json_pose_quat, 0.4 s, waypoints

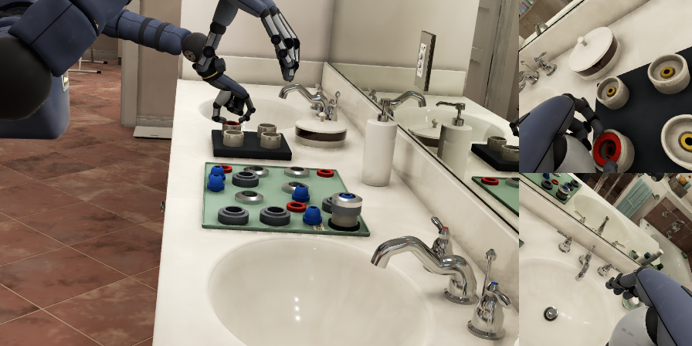R 391 -420 335, 0 0 -100, 98 -20 0, 96, tips 15 -12 123, 21 106 124, 4 106 125, -13 107 122, -28 104 102. L 522 408 52, 0 0 -100, -96 -29 0, 22, tips 17 -21 107, 17 -71 108, 6 -44 63, -10 -43 56, -22 -41 51. Base. Camera 202 -1426 497, 21 93 -29, 98 -19 8
{"right": {"position": [0.391, -0.420, 0.335], "rotation": [0.002, -0.774, -0.634, 0.001], "gripper": 0.096, "thumb": [0.015, -0.012, 0.123], "index": [0.021, 0.106, 0.124], "middle": [0.004, 0.106, 0.125], "ring": [-0.013, 0.107, 0.122], "little": [-0.028, 0.104, 0.102]}, "left": {"position": [0.522, 0.408, 0.052], "rotation": [0.001, -0.804, 0.595, 0.001], "gripper": 0.022, "thumb": [0.017, -0.021, 0.107], "index": [0.017, -0.071, 0.108], "middle": [0.006, -0.044, 0.063], "ring": [-0.010, -0.043, 0.056], "little": [-0.022, -0.041, 0.051]}, "base": [0.000, 0.000, 0.000]}

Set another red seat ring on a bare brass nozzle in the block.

{"left": {"position": [0.520, 0.396, 0.058], "rotation": [0.001, -0.801, 0.599, 0.001], "gripper": 0.030, "thumb": [0.016, -0.016, 0.107], "index": [0.016, -0.079, 0.107], "middle": [0.006, -0.043, 0.071], "ring": [-0.010, -0.041, 0.061], "little": [-0.022, -0.040, 0.056]}}
